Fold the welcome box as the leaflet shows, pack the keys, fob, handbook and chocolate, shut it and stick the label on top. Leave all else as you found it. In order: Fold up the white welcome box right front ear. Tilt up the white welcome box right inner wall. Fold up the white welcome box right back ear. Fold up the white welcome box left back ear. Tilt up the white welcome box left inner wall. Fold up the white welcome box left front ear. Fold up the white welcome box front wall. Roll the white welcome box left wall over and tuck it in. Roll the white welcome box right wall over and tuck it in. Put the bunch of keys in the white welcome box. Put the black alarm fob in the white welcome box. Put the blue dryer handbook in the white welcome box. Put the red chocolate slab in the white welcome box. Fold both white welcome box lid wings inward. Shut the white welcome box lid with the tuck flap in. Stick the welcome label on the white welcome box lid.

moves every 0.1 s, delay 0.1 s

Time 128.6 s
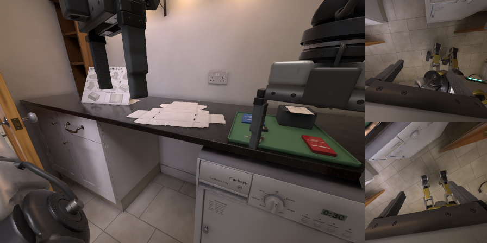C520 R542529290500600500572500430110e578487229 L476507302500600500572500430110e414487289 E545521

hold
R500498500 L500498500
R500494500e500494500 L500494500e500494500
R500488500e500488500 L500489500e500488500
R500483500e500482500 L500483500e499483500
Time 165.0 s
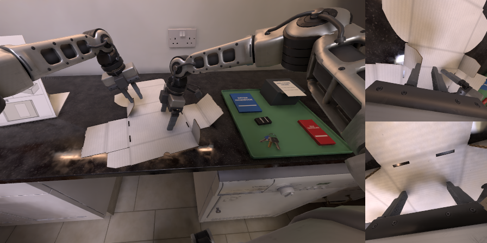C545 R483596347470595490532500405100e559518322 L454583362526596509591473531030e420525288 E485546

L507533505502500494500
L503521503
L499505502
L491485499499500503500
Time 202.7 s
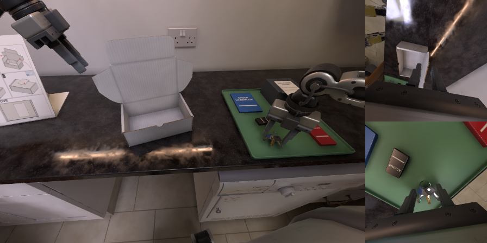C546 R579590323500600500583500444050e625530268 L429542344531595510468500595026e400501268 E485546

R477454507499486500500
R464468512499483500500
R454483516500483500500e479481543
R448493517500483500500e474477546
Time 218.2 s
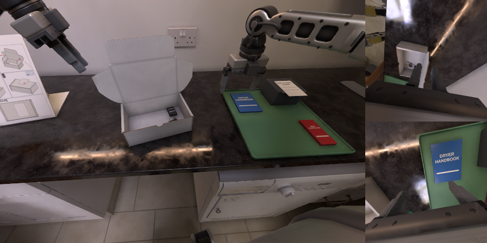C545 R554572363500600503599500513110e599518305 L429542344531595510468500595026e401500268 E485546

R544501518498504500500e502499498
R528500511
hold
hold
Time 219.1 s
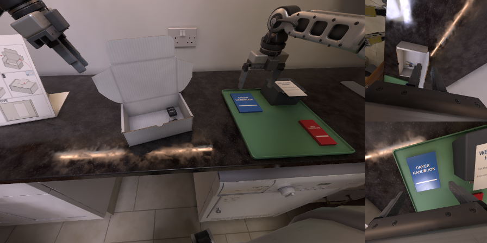C545 R572573370500600500600500508110e601518304 L429542344531595510468500595026e401500268 E485546

R500551512
R499547508
R499533504501501500500
R500518501
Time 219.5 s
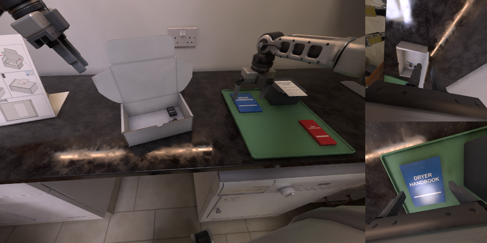C546 R571591375500600499600500508110e597525308 L429542344531595510468500595026e401500268 E485546

R500506500
hold
R500501500
R500501500500500500497
hold
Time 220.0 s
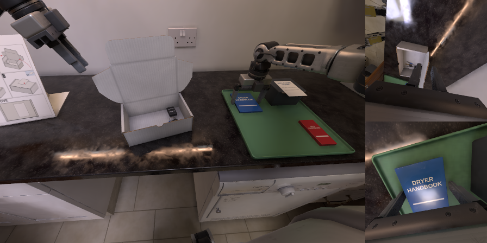C545 R571596375500600500600500507110e596527309 L429542344531595510468500595026e401500268 E485546

hold
R500501500500500500497
hold
R500501500500500500497
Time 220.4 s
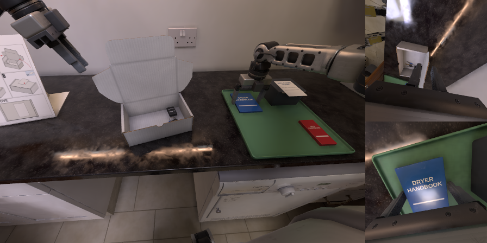C545 R571596375500600500600500507104e596527309 L429542344531595510468500595026e401500268 E485546

hold
R501501500500500500497
hold
R501501500500500500497
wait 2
R500481500
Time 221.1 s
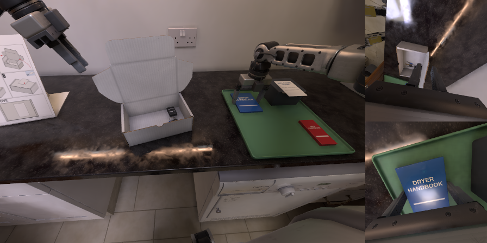C545 R571596375500600500600500507100e596527308 L429542344531595510468500595026e401500268 E485546

R499461499
R492450497500505500500
R485455493500512500500
R473466488500516500500e498484500
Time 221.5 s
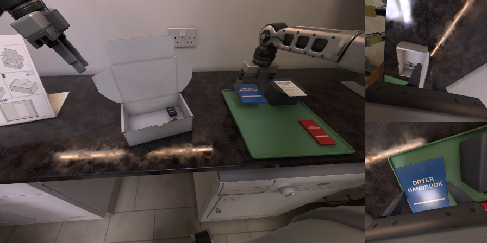C545 R569581374500600500600500501100e597522307 L429542344531595510468500595026e401500268 E485546

R464478483500517500500e497486500
R458489479499517500500e495491502
R457497479499518500500e493495504
R456500479500518500500e490495506
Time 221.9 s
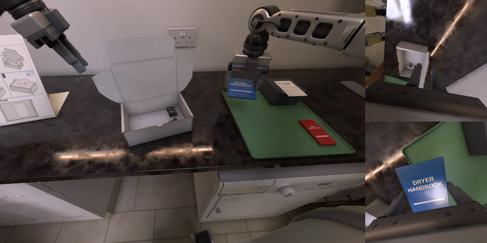C545 R554572366500600500597500476100e596517307 L429542344531595510468500595026e401500268 E485546

R456500479500518500500e487493507
R456499478500518500500e486496508
R456499478500518501500e484496509
R456500479500518501500e480494510
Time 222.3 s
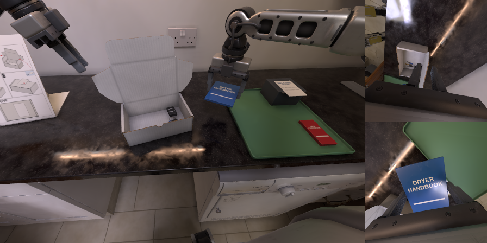C545 R535572357501600500588499452100e591515310 L429542344531595510468500595026e401500268 E485546

R455499480500518500500
R455499480500518500500
R455500481500518501500
R454500484500519501500
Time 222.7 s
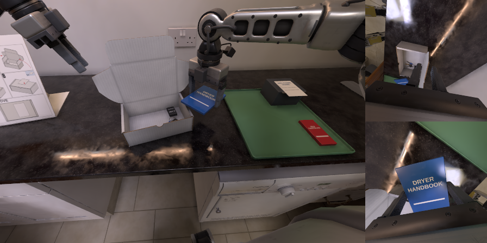C545 R516572348501600500572500430100e582512315 L429542344531595510468500595026e401500268 E485546

R453500487500518500500
R452501489500518500500e460494508
R452501490500518501500e458495506
R452500491500518501500e457497504
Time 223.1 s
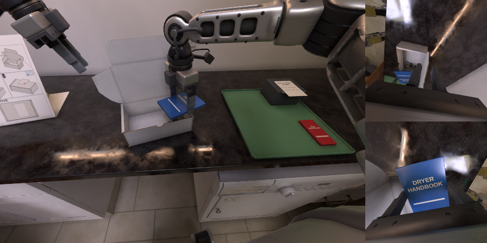C545 R496573342501600500550500414100e566510319 L429542344531595510468500595026e401500268 E485546

R452501492500517500500e455501502
R452501492500511500500e455502499
R456501492e458503497
R472500495e474502497
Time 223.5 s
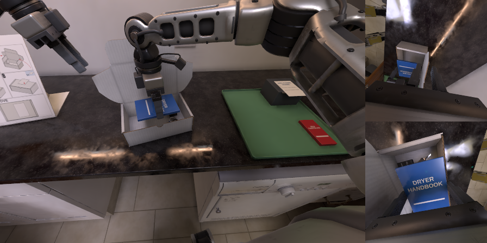C545 R478573339501600500533499406100e547510319 L429542344531595510468500595026e401500268 E485546

Re492499498
R500500500500500501500
hold
R500502501
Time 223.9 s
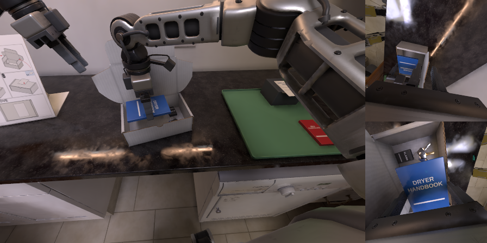C545 R471573337500600500532500405100e540510318 L429542344531595510468500595026e401500268 E485546

R496518504
R493536507
R494546505
R498546502
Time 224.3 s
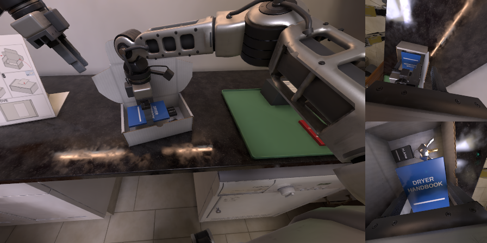C545 R469583339500600500532500405100e538515319 L429542344531595510468500595026e401500268 E485546

R501533500
R501517500500500500505
R500506500
hold
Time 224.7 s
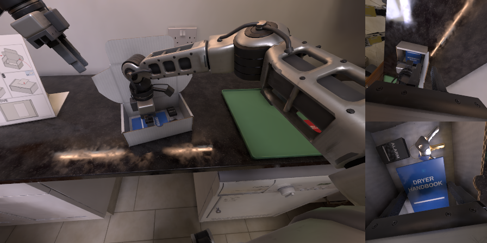C545 R469595340500600499532499405105e536522319 L429542344531595510468500595026e401500268 E485546

hold
hold
R500477500
R500455500
R501445499
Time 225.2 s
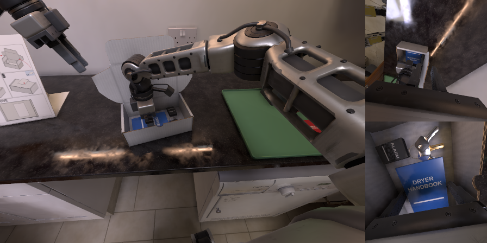C546 R469592339500600499532499405105e536521319 L429542344531595510468500595026e401500268 E485546

R505450498
R518459501500500500500
R533471503500501500500
R544486505500506500500
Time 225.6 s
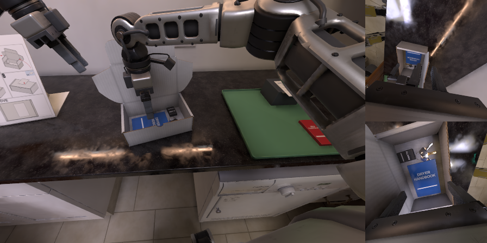C545 R472571339500600500532500405105e541510319 L429542344531595510468500595026e401500268 E485546

R549499507500512500493e546493499
R551505508500516500500
R551506507499518500492
R551505506499519500500
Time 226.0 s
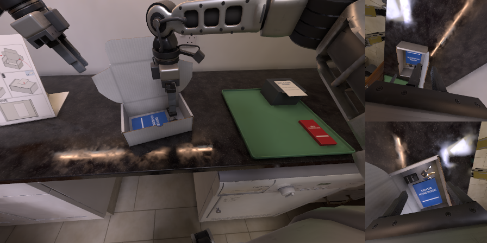C545 R489568342500600500521500402098e560507318 L429542344531595510468500595026e401500268 E485546

R552505505500519499492
R552504502500519499500
R551503500500519500492
R551501498500519500500e543501479
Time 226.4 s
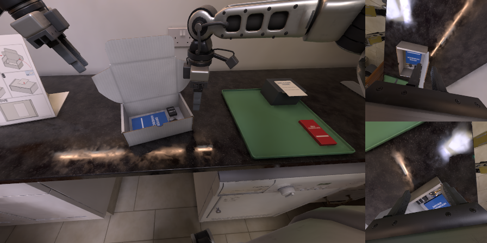C545 R514570344500600500490500401082e580508314 L429542344531595510468500595026e401500268 E485546

R552501496500519500496
R552501495500519499500
R552501496499520499500
R551500496499520500500
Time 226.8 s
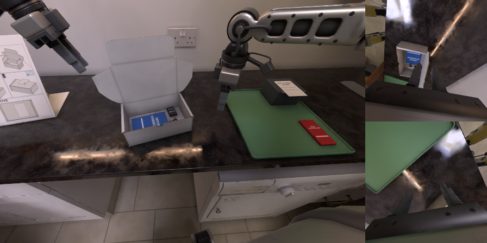C545 R536571343499600501462500408070e598511305 L429542344531595510468500595026e401500268 E485546

R551501496500519500500
R552501496500519499500
R552501495500519499500
R551501496500519500500
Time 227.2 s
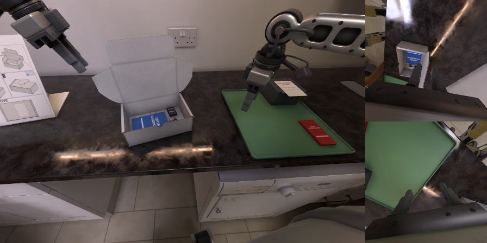C545 R559571341499600500437500422070e612517292 L429542344531595510468500595026e401500268 E485546

R551501496500519500500
R552501496499519499500
R552501495499519499500
R551500496500519500500
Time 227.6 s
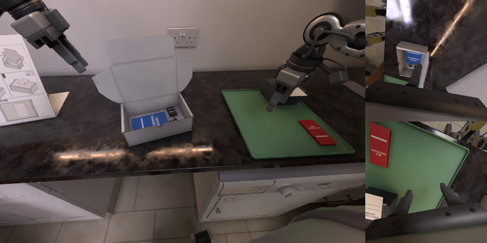C545 R581572340499600500418500443070e621524280 L429542344531595510468500595026e401500268 E485546

R551501496500519500500
R552501496500519499500
R552501496500519499500
R552501495500519499500
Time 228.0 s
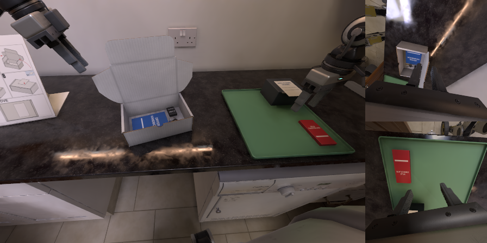C545 R603572338499600500405499469070e625529270 L429542344531595510468500595026e401500268 E485546

R548501495500518499500e502509491
R530501497500511500500
R510500500
R500499501500500499500
